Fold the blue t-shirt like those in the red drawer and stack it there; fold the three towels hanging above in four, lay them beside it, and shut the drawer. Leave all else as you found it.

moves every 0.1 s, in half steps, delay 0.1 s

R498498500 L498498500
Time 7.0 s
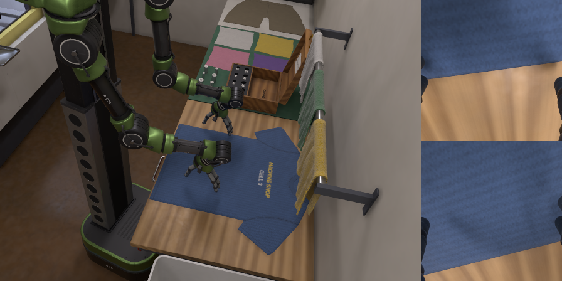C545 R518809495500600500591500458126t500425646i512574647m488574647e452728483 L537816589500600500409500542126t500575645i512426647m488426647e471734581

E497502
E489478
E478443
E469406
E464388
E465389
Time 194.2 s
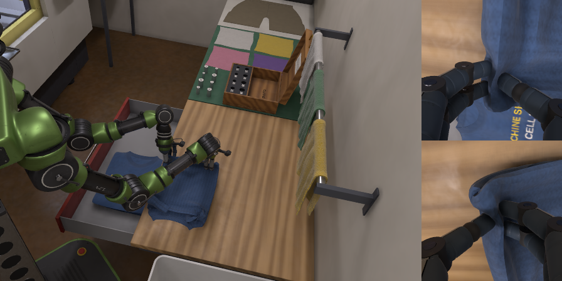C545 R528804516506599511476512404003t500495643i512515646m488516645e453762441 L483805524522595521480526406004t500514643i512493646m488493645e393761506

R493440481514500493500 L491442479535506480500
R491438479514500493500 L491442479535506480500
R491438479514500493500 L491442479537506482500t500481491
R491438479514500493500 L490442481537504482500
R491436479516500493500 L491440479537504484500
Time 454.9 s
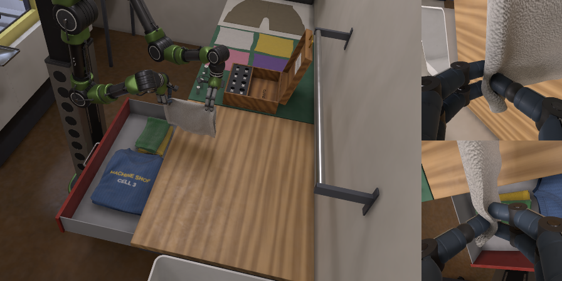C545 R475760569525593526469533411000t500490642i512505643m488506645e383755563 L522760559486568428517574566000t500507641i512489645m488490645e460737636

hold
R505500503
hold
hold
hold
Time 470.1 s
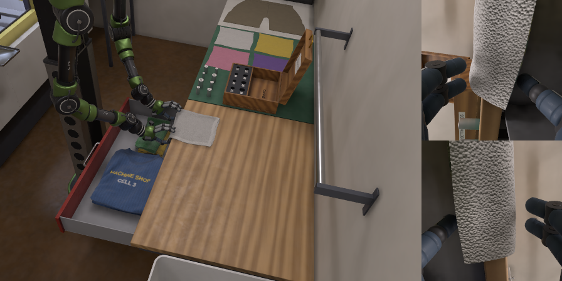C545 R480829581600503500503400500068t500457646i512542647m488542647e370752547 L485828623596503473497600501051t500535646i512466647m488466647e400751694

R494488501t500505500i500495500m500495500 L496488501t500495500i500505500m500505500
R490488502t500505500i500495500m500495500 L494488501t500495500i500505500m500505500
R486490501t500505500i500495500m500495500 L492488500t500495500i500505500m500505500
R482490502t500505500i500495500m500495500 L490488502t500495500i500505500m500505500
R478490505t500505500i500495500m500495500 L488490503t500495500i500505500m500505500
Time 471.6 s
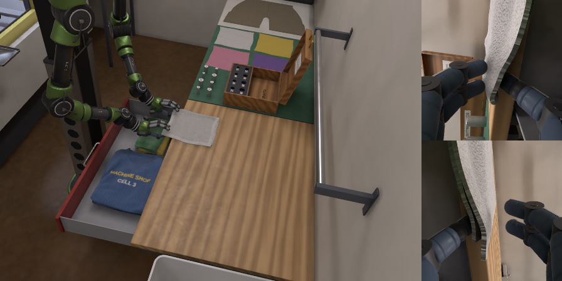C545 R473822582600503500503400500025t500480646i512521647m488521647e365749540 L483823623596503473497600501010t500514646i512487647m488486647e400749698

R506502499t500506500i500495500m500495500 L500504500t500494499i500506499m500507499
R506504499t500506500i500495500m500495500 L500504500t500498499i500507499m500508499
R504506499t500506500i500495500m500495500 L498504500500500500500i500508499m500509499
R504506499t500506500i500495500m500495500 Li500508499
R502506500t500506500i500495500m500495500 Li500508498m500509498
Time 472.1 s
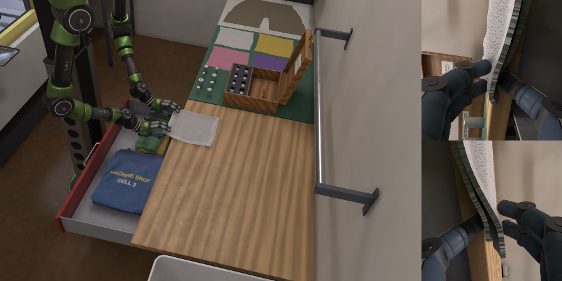C545 R474823582600503500503400500007t500489646i512514647m488514647e365750541 L483824623596503472497600500006t500514647i512492648m488491649e399749697

R502506500t500506500i500495500m500494500 Lt500490496i500507496m500508496
R500506500t500506500i500494500m500494500 Lt500480491i500514493m500515492
R500506500t500507499i500493499m500493499 Lt500471485i500520489m500521488
Rt500503498i500492499m500492499 Lt500470484i500522488m500523488
Ri500491499m500491499
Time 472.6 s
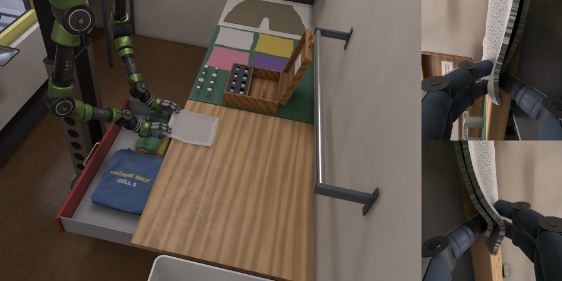C545 R474824582600503500503400500001t500492648i512511648m488510648e366750542 L483825623596503472497600500003t500513646i512494647m488493648e400749697

Rt500511495i500492496m500492496
Rt500522490i500486493m500487493 L500500500
Rt500531483i500480489m500481489
Rt500531482i500478488m500478488
Rt500529482
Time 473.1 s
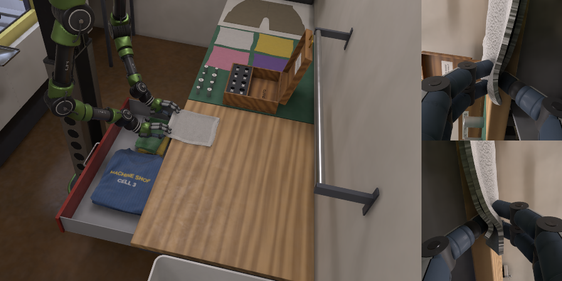C545 R474824582600503500503400500000t500493647i512509648m488508647e366750542 L483825623596503472497600500002t500513646i512494647m488493648e400749697

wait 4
L500500500
hold
hold
R492492502501500504500 L494490501500500502500
R486482501500500508500 L486480503503500505500
R478470503501500512500 L478468505504500511500
R472458504499500516500 L472458504505498515500
R472446504500500520500 L472446504506498519500
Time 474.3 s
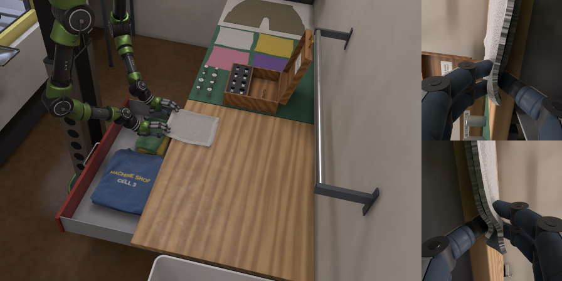C545 R473822582600507500507400500000t500494647i512509647m488508647e364749539 L482822624596506472494600502002t500513646i512494647m488493648e399748700

R474438502499500525500 L474436502507498523500
R480432500500500527500 L480430500508500527500
R484428499500498529500 L485426499508500529500
R488426501500498531500m500479489 L487426499508500529500
R490424500500498531500 L489426498508500529500
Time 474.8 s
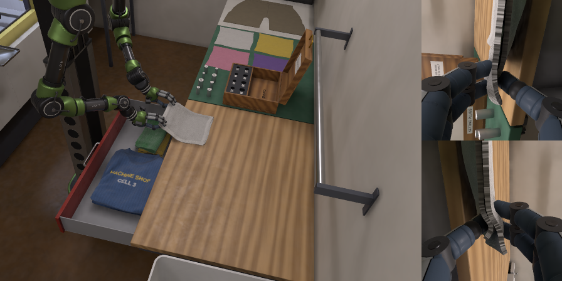C545 R468810582597524499524403500000t500494647i512508647m488508647e357744533 L477810624594524474477597507002t500513646i512494647m488493648e396744709

R488426501500500529500 L487426499508500527500
R486426501502500526500 L485426499507500525500i500521489
R482428502501498522500 L480428500505500522500
R478430501500498518500 L475430499504500520500
R472434502500498518500 L470434502506498517500
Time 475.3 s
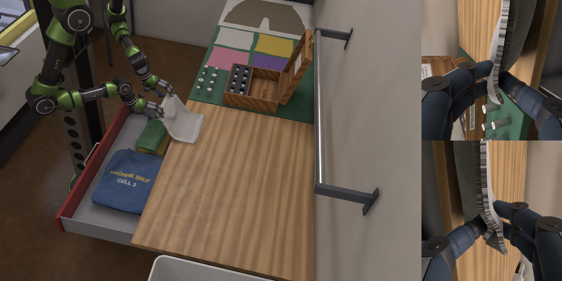C545 R465796582591542500542409500000t500494647i512508647m488508647e352743534 L474796624588542476460591512002t500513646i512495647m488494647e392742710

R466438503500498518500 L464438502506498517500
R456450505500498518500 L454450504506498517500
R448464507500498518500 L444464508504498518500
R441476509499498516500 L437476510503498516500
R437484510499498515500 L433484510503496516500
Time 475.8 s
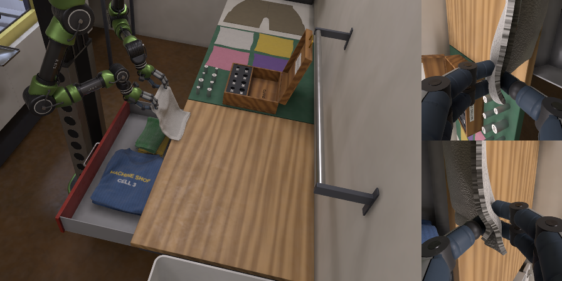C545 R457783583583555502555417501000t500494647i512508647m488507647e351741531 L465783625581555478447584514002t500513646i512495647m488494647e395741713

R433490510499498515500 L431490511505498513500
R433492512499498513500 L429492511505498513500
R433498512499498513500 L431496511502498510500
R433502512 L431502513502498510500
R433508512500498508500 L432510515502498508500
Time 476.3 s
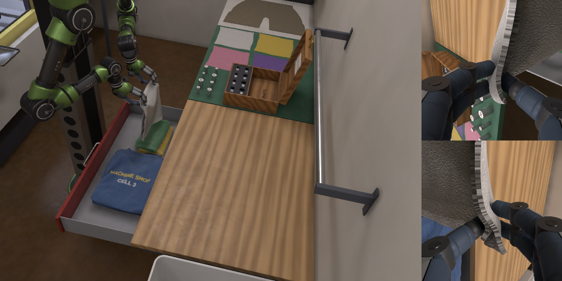C545 R444781585578563503563422502000t500494647i512508647m488507647e356738519 L452781627576562481440578516002t500513646i512495647m488494647e408740720

R435514512 L434514514501498506500
R441520511501498504500 L437520514501498504500
R446524507501498504500 L445522512501498504500
R457522507 L455522510
R466518505499498504500 L465518508501498504500
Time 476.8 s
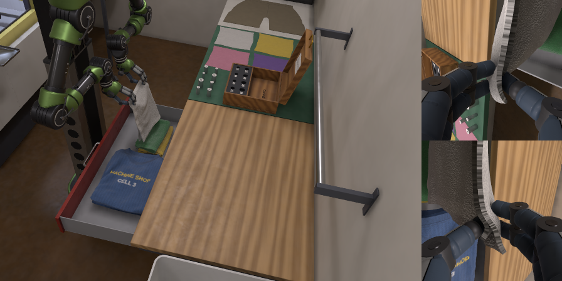C545 R430784588575566504566425503000t500494647i512508647m488507647e372735505 L437784630574565482436576515002t500513646i512495647m488494647e427738721

R478512505 L477512505
R488506503 L486506503
hold
hold
hold
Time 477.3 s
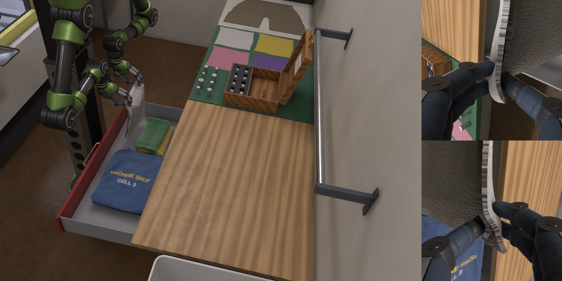C545 R426787589574567504567426504000t500494647i512508647m488507647e380735503 L432787631573567483435575515002t500513646i512495647m488494647e433739718

hold
hold
hold
hold
hold
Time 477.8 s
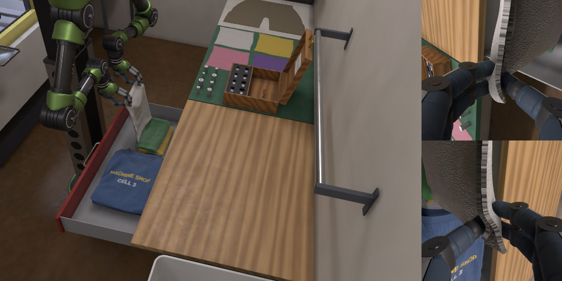C545 R426787589574567504567426504000t500494647i512508647m488507647e380735503 L432787631573567483435574515002t500513646i512495647m488494647e433739718

hold
hold
hold
hold
hold
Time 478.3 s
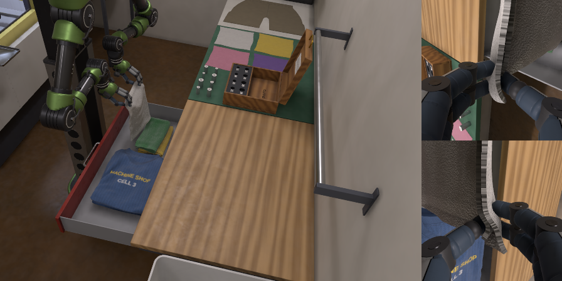C545 R426787589574567504567426504000t500494647i512508647m488507647e380735503 L432787631573567483435574515002t500513646i512495647m488494647e433739718

hold
hold
hold
hold
hold
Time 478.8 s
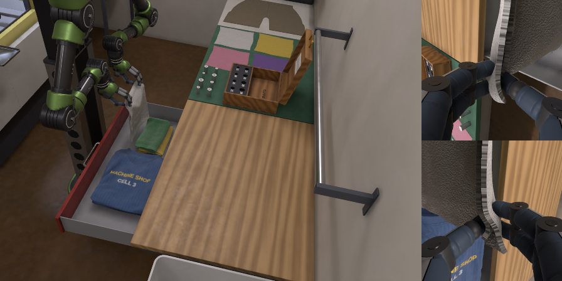C545 R426787589574567504567426504000t500494647i512508647m488507647e380735503 L432787631573567483435574515002t500513646i512495647m488494647e433739718

hold
hold
hold
hold
hold
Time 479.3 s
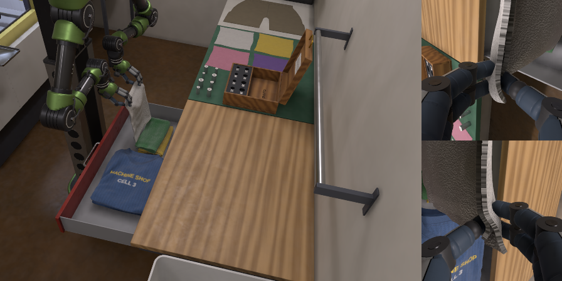C545 R426787589574567504567426504000t500494647i512508647m488507647e380735503 L432787631573567483435574515002t500513646i512495647m488494647e433739718

hold
hold
hold
hold
hold
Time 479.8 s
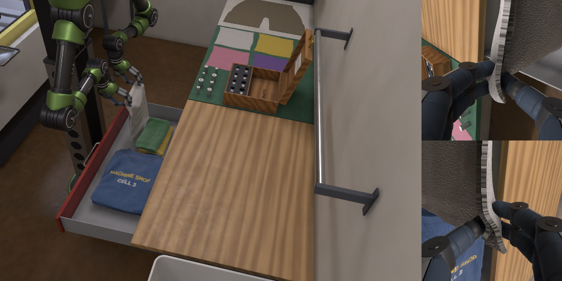C545 R426787589574567504567426504000t500494647i512508647m488507647e380735503 L432787631573567483435574515002t500513646i512495647m488494647e433739718

hold
hold
hold
hold
hold
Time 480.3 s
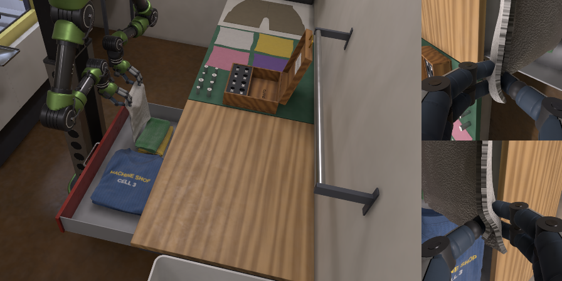C545 R426787589574567504567426504000t500494647i512508647m488507647e380735503 L432787631573567483435574515002t500513646i512495647m488494647e433739718

hold
hold
hold
hold
hold
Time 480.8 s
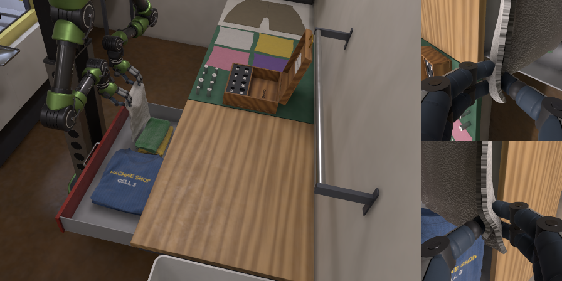C545 R426787589574567504567426504000t500494647i512508647m488507647e380735503 L432787631573567483435574515002t500513646i512495647m488494647e433739718

hold
hold
hold
hold
hold
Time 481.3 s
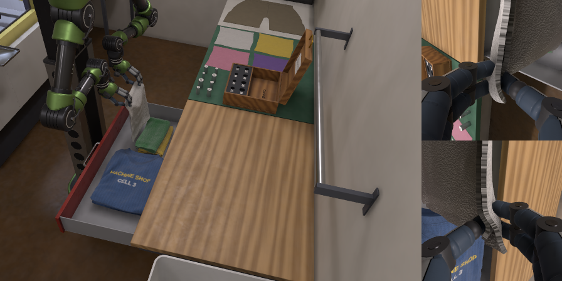C545 R426787589574567504567426504000t500494647i512508647m488507647e380735503 L432787631573567483435574515002t500513646i512495647m488494647e433739718

hold
R502504500 L504506499500500502500
R508512498500500502500 L509512496
R518518498 L517518494501500504500
R526520496501500504500 L525522495501500506500
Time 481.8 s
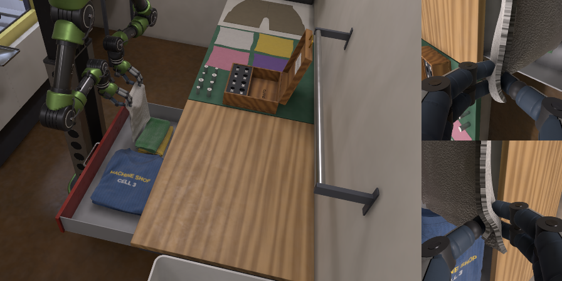C545 R426788589574568504567426504000t500494647i512508647m488507647e378735503 L433788631572567483434574515002t500513646i512495647m488494647e432739719

R534520495501500506500 L533522493502500508500
R541522491499500506500 L541522491502502508500
R545520490499500506500 L545520490
R549518489 L547518490501500504500
R551518489 L549516491
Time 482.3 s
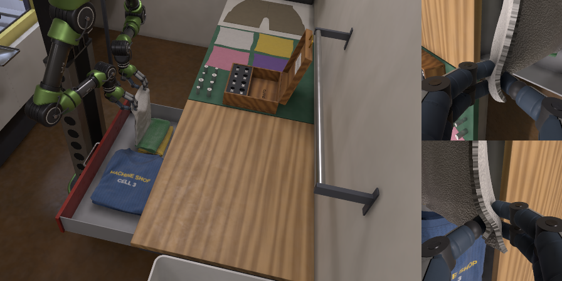C545 R433792587571570504570429503000t500494647i512508647m488507647e362736512 L440792629569571484431571516002t500513646i512495647m488494647e416739721

R551518489500500502500 L551516491500500502500
R549518489 L551518491
R549518489498500502500 L549520489500500502500
R545522490498502502500 L545522490500500502500
R543526491499502504500 L543526491501500504500
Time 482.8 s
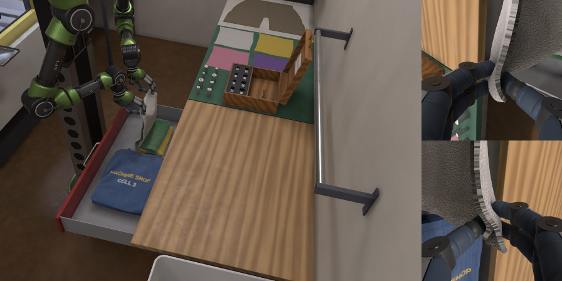C545 R443796585570571504571430503000t500494647i512508647m488507647e352740527 L450796627568572484430570516002t500513646i512495647m488494647e401742715

R541530491 L543530491501502504500
R539532492499502506500 L541534491501502506500
R535536492 L539536492501502506500
R533536493499502506500 L537536492501502506500
R533538493499502506500 L535536492501502506500
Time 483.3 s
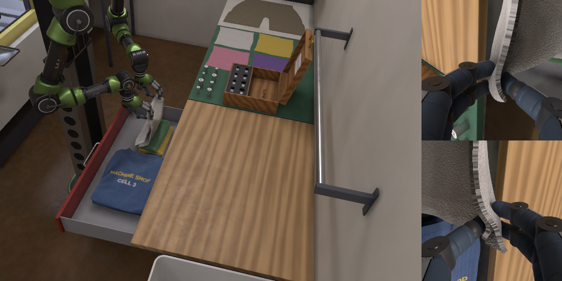C545 R452802583567574503574433503000t500494647i512508647m488507647e354745538 L459803625565574484428567518001t500513646i512495646m488494647e394745706

R533538493499502506500 L536538494501502506500
R533540493499502506500 L536540494501502506500
R533540493500502508500 L534540495502502508500
R531540493500502508500 L531540493502502508500
R527542494500502508500 L527542494502502508500
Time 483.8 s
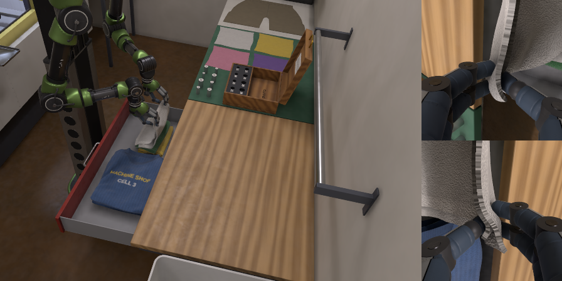C545 R458810582565576502576435502000t500494647i512508647m488507647e359748546 L466810624562577484426564519001t500513646i512495646m488494647e393748696

R518542496500502508500 L523542495504502507500
R512540497499504506500 L518540496504502507500
R504534499499504506500 L512534497501504506500
R502528500 L508528498
L504518499500502502500
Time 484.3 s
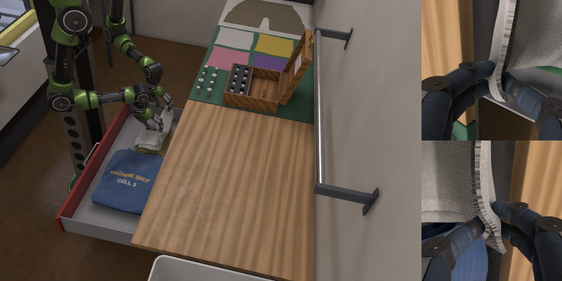C545 R463819581560580501580440501000t500494647i512508647m488507647e364751550 L471819622558580484423560522001t500513646i512495646m488494647e395751689

L500508500
R498502500
hold
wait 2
R492502502502502500500 L494502501500500498500
R486504501502502498500 L488504503499502496500
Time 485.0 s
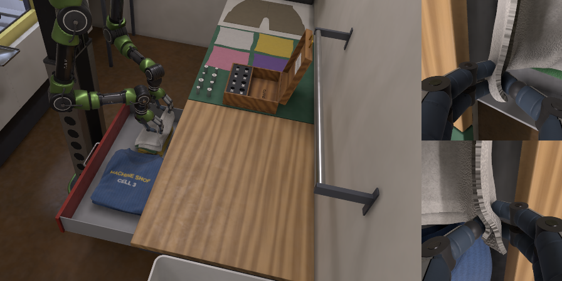C545 R463822581559581500581441500000t500494647i512508647m488507647e365751551 L472822622557581484422559523001t500513646i512495646m488494647e395751688

R478508503501502494500 L478508505499502494500
R470510504500502490500 L473510506498502492500
R464514506499502488500 L469512507496502489500
R462516506499502488500 L465514508496502489500
R460518506500502490500 L465518508496504489500
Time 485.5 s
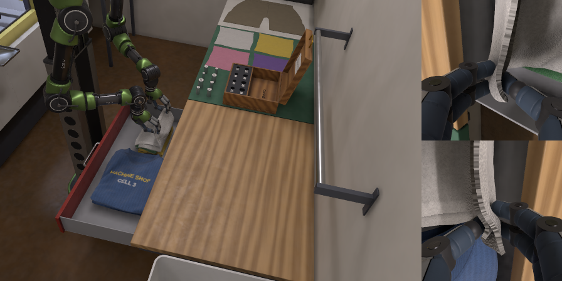C545 R459824582563578499578437499000t500494647i512508647m488507647e361749547 L468824623560578482425563523001t500513646i512495646m488494647e394750693

R460520506502502489500 L465520508496504489500
R460520506502502489500 L464520506496504489500
R460522506500502490500 L464522506496502491500
R462522506500502490500 L466522505496502491500
R462524506500502490500 L467524507498502490500
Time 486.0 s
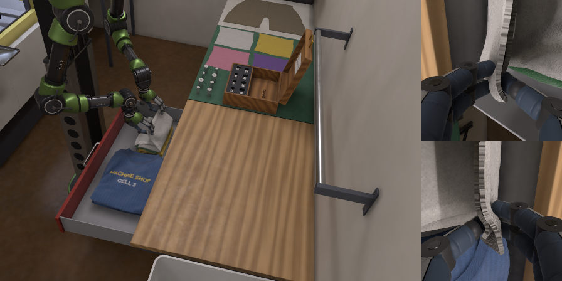C545 R452827583568573498573432497000t500494647i512508647m488507647e358746538 L462827624565573479431569522001t500513646i512495647m488494647e394747702

R464526506500502490500 L468526505498504490500
R464528506500502490500 L470528504498504490500
R466530505500502490500 L470530504496504491500
R468532505500502490500 L472532504496502491500
R472530504500502490500 L474532504496502493500
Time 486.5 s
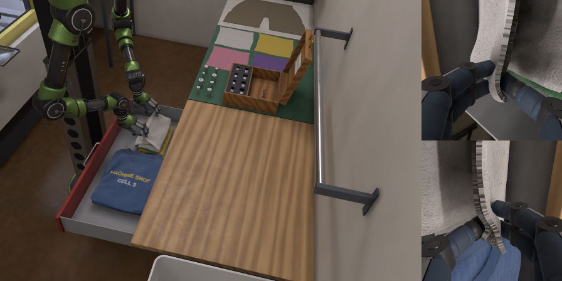C545 R444832584574568497568426497000t500494647i512508647m488508647e361745529 L455832625570567476436574522001t500513646i512495647m488494647e401745708

R476528503500502492500 L478530505496502493500
R480524502501502494500 L482524502497502495500
R486520501501500494500 L486518503499502494500
R490514502 L492512502
L496506501
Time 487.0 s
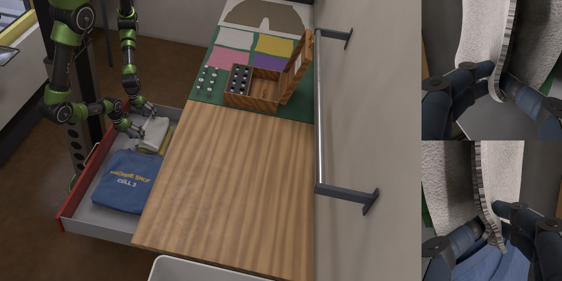C545 R439839585578562495562422496000t500494647i512508647m488508647e369745524 L450839626574562474441578521001t500512646i512495647m488494648e408745710

R498502500
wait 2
Rt500525485i500482491m500482491 Lt500475487i500517491m500519490
Rt500510493i500493496m500493496 Lt500487493i500505496m500507495
Rt500492498i500506499m500507499 Lt500502498i500491499m500492498
Rt500486499i500511500m500511500 Lt500508499i500486500m500488499
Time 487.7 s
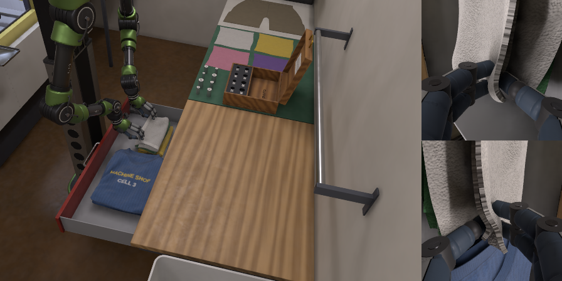C545 R439840585579562496561421496000t500494646i512508647m488508647e370745523 L450839626574562473442579521001t500512646i512495647m488494648e409746710

Rt500485500i500512500m500513500 Lt500509500i500486500m500488499
Lt500509501m500490500
Rt500497500i500503500m500503500 Lt500503500i500497500m500496500
Lm500500501
Lt500499500
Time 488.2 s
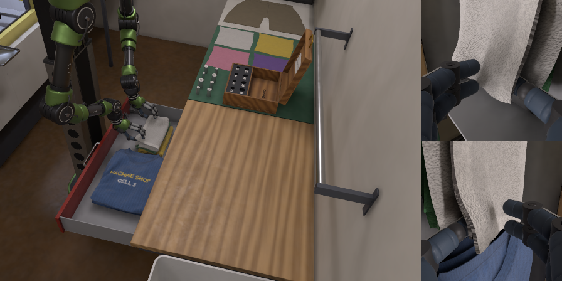C545 R439840585579562496561421496024t500479645i512520646m488520646e370745523 L450839626574562473442579521024t500521645i512480646m488480647e409746710

hold
Lm500501500
hold
R494500501498502502500 L494500501500500502500
R486498503499502506500 L486500503501500506500
R477498505499502513500 L477498505504500511500
R466496505500502518500 L469496509506500517500
R460490506501502522500 L461490510507500521500
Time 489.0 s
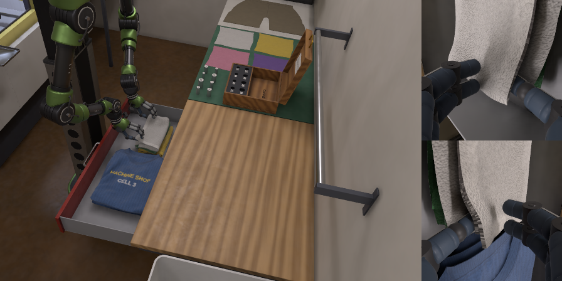C545 R436840585576565495565424496023t500479645i512519646m488519646e371745523 L447839626571565474439576522023t500520645i512480646m488481647e410745710

R457480507501500522500 L457480511507500521500
R460466506502500518500 L461468510506498517500
R466456505 L467456509
R476450501 L477450509503496503500
R485446499 L487444507500496500500
